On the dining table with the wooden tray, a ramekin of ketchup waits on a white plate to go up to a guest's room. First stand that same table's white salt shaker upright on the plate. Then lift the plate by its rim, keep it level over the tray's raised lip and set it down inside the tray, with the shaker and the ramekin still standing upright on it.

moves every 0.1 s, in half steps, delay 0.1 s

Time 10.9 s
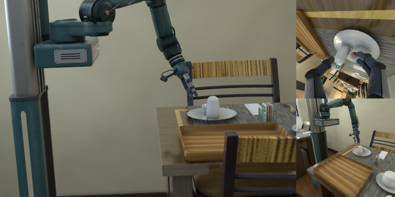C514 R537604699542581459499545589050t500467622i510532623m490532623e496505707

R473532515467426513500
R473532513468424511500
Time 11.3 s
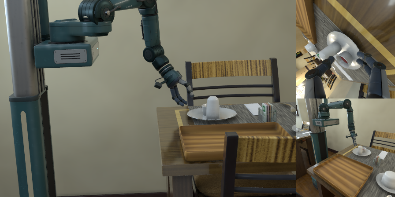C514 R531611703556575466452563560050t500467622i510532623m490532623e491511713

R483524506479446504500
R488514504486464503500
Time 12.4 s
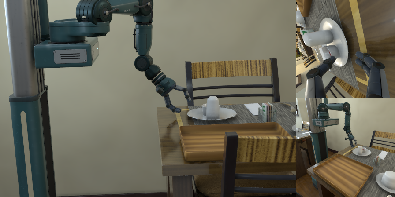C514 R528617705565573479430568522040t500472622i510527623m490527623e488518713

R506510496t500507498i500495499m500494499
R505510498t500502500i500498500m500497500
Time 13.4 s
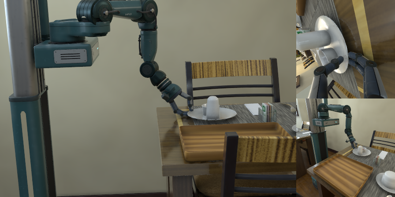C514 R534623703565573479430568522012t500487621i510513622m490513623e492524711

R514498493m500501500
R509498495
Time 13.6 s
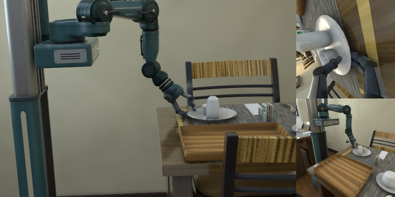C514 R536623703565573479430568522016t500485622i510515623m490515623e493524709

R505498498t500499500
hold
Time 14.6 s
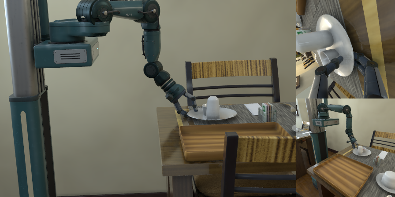C514 R537623702565573479430568522013t500489622i510516623m490516623e494524708

Rt500505500m500501500
Rt500505500
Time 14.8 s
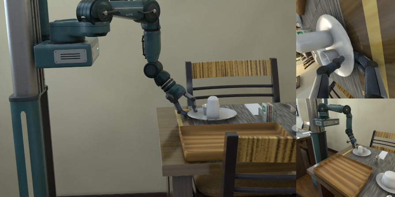C514 R537623702565573479430568522011t500492622i510516623m490516623e494524708

Rt500502499i500496499m500498500
Rt500509494i500489496m500491497
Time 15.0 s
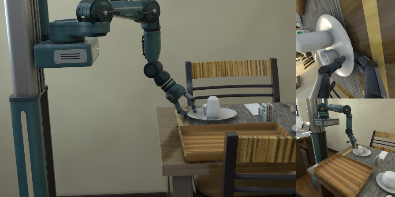C514 R537623702565573479430568522008t500494622i510516623m490517623e494524708

Rt500517488i500482493m500484494
Rt500521485i500478490m500480491
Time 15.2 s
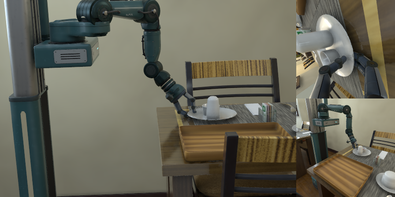C514 R537623702565573479430568522004t500497621i510515623m490515622e494524709

Rt500516488i500482491
Rt500516489i500481491m500483493
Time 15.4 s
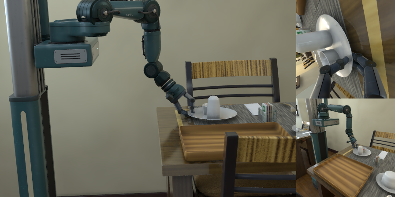C514 R537623702565573479430568522000t500501618i510511622m490511621e494524708

hold
Rt500516489
R498500499m500483492
R496500499498500495500
R496498499496500488500
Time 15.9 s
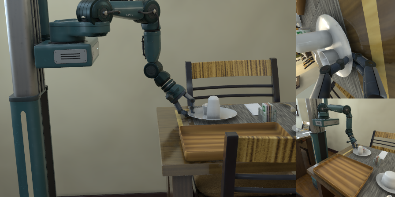C514 R537623702565573479431569522000t500501618i510511622m490511622e494525709

R496496500493500475500
R494494500489500468500
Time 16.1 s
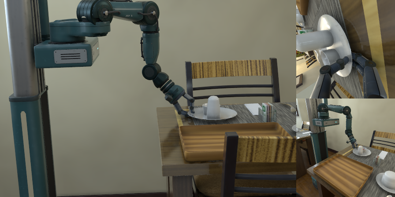C514 R537623702569568478435573521000t500501618i510511622m490511622e493526710

R492492499487500462500
R492492499488500461500
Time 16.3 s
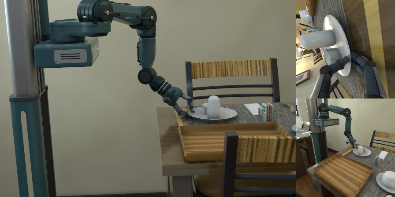C514 R537622702577558475445581517000t500501618i510511622m490511621e491531713

R491490501489500459500
R491488501487500458500
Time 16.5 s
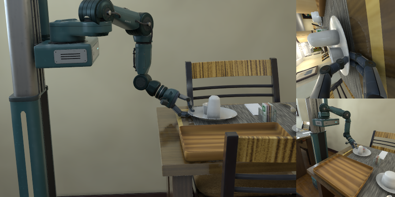C514 R536621702585545473457589514000t500500619i510511622m490511621e487537716

R491488501487500458500
R493486501486500460500t500519486m500484492
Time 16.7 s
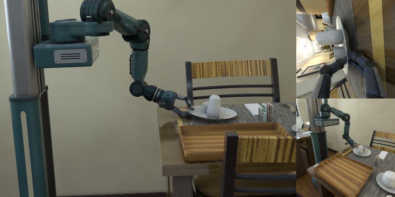C514 R536620703591530471471595509000t500500619i510511622m490511621e484543718

R494482500487500462500
R494474500490500466500
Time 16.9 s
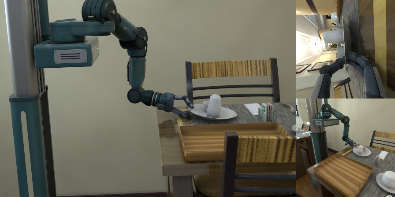C514 R535618703594516470485599504000t500498620i510511622m490511621e481550718

R494464500491500473500t500522483i500482492m500484493
R496456499494500478500
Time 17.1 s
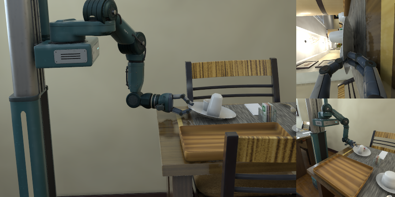C514 R535616703595505469496600501000t500497621i510511622m490511621e480555718

R496452499494500483500
R496450499495500485500
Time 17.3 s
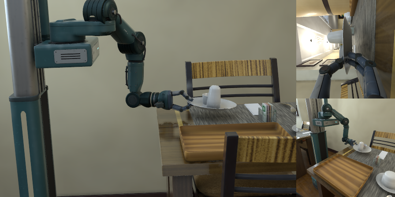C514 R535611703595498469502600499000t500497621i510511622m490511621e480555718

R497460497496500488500
R499472497
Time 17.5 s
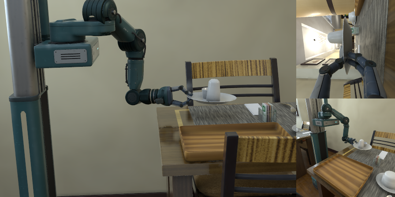C514 R535606703595494469506600498000t500497621i510511622m490511621e480552719

R498484499e500498494
hold
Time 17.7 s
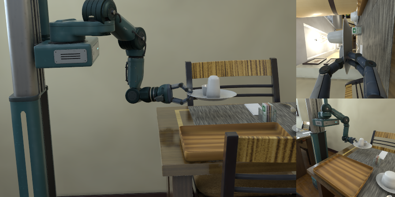C514 R535604703595493469507600498000t500497621i510511622m490511621e480551719

hold
Rt500523482i500483492m500485493
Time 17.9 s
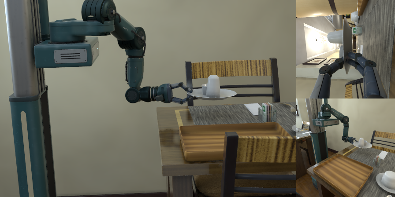C514 R535604703595493469507600497000t500497621i510511622m490511621e480550719

R499496497
R501496487
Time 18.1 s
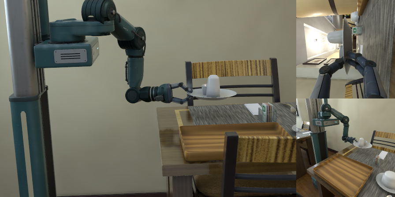C514 R535604703595493469507600497000t500497621i510511622m490511621e480550719

R503496475500502496500
R509496456500506496500
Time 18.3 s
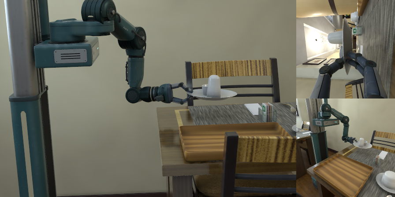C514 R535604702595493469507600498000t500497621i510512622m490512621e480550718

R515498441499506497500
R519498421499508497500
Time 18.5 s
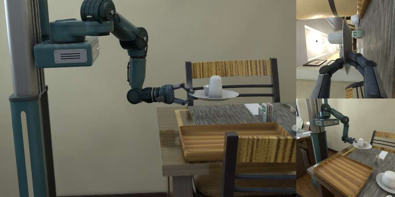C514 R537604697594492467507600497000t500497621i510512622m490512621e482550716

R521496409499510497500
R524496402499510497500
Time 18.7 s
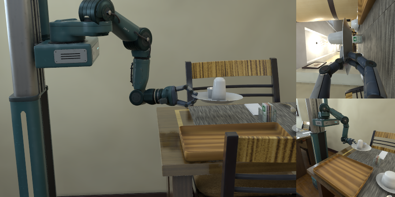C514 R539604688593492464507600497000t500497621i510512622m490512621e485550711

R525496400499510497500
R525496400500510496500t500524481m500484494
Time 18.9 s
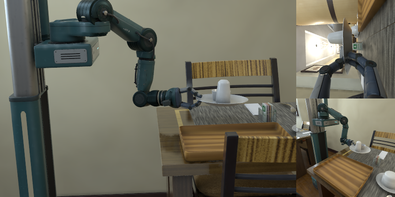C514 R542604677592493461507600497000t500497621i510512622m490512621e490550703

R524496402500510496500
R524498402499510497500
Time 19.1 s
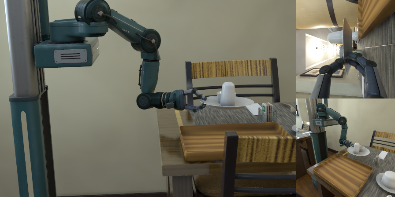C514 R545604667590492457507600497000t500498620i510512622m490512621e493550694

R524498402499510497500
R524496402499510497500
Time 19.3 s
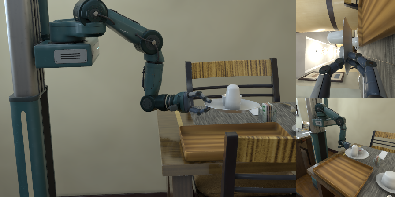C514 R548604656588492454507600496000t500498620i510512622m490512621e495551684

R524496402499510497500
R524496402499510497500
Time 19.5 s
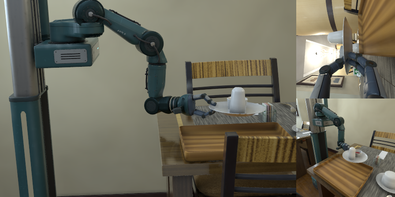C514 R551604646586492450507600496000t500498620i510512622m490512621e496551675

R523496404499510497500
R524498413498510499500
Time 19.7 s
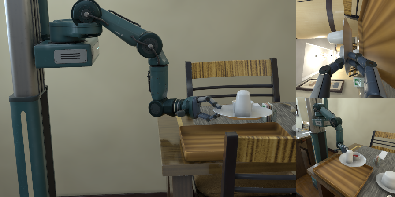C514 R553604635584492447507600496000t500498620i510512622m490512621e496551667

R520504422499508502500
R517512442502506505500
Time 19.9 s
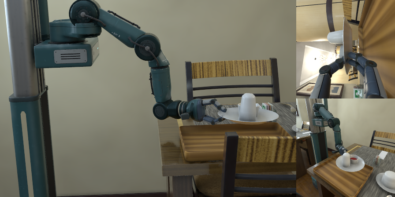C514 R556605625582493444506600496000t500498620i510512622m490512621e495552660

R512518460506504507500
R508524480509502510500t500524480i500483493m500485495
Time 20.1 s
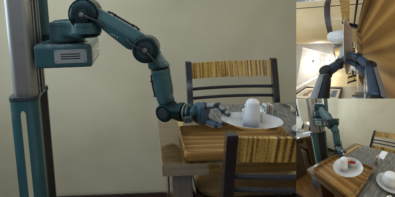C514 R558607619581496442503600498000t500498620i510512622m490512621e494554655

R503528493508500512500
R500526500508500512500
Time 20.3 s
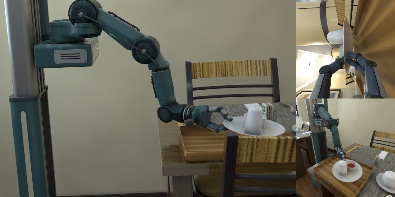C514 R558610617581503441498600502000t500498620i510512622m490512621e494554654

R499520502507500509500
R499516502507500509500
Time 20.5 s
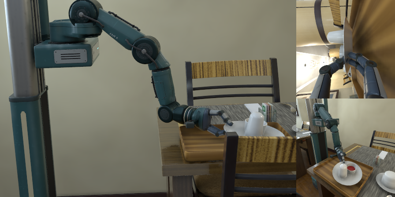C514 R558613617581509442493600505000t500498620i510512622m490512621e494554653

R500514500507500509500
R498510499508500512500
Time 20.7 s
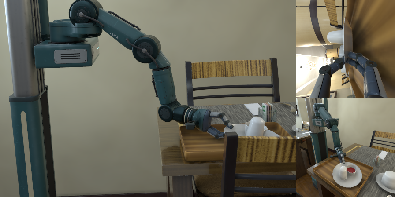C514 R559616617580514442489599508000t500498620i510512622m490512621e494554653

R500508500511500515500
R501508498514500519500
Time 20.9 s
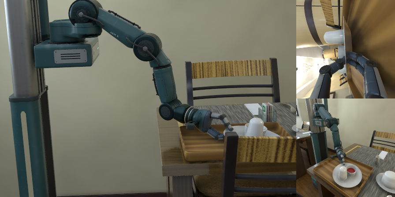C514 R559617617579520443484598512000t500499619i510512622m490512621e495552653

R501508498517500522500
R501506498519500527500
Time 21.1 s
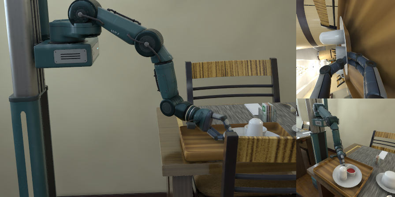C514 R559619617577530444476596518000t500501618i510512622m490512622e497548652

R503506499520500530500
R503506499522500530500t500520484i500482493m500484494
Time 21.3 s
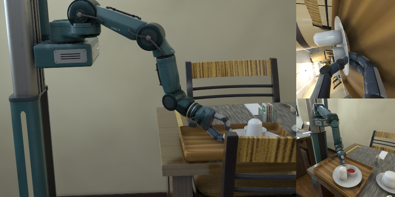C514 R559620617574542447466591525000t500501618i510512622m490512622e498543651

R503504499522500530500
R501504496520500530500
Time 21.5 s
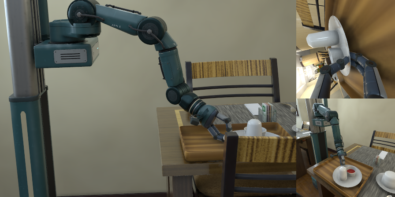C514 R560621617568554451456584532000t500502617i510512622m490512622e500538649

R503504497518500525500
R503502499513500516500
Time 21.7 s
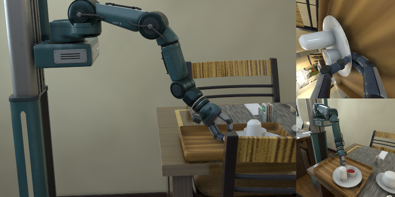C514 R560622616562564455448576538000t500502617i510512622m490512622e501533648

R500500500507500509500
Rt500518486i500482492m500484493
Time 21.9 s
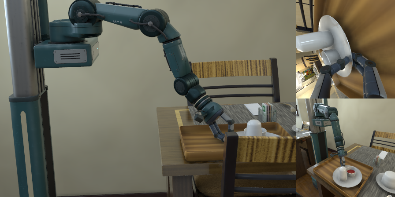C514 R560622616558569458444572541000t500502617i510511622m490512622e501531647

hold
R497500501500500500500
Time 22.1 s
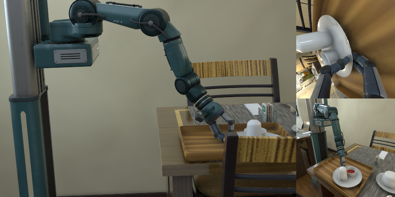C514 R560622616558571459443571541000t500502617i510511622m490511622e502531647

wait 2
R497498503t500514490i500486494m500487495
R495496502t500505497i500495498m500496498
R492494503t500499500i500501500m500501500
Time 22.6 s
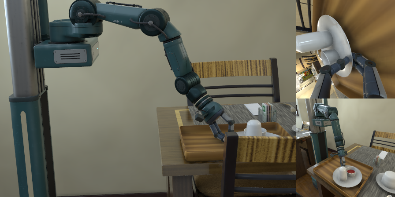C514 R560622616557571459443571541000t500502617i510511623m490511622e502531647

R491492507t500498500i500502500m500502500
R487490512500500500500t500497500i500503500m500503500
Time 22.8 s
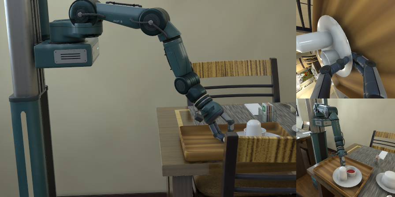C514 R559622616557571459443571542000t500501618i510512623m490513623e502530646

R481488514t500496500i500503500m500503500
R476486516t500482503i500512500m500512500
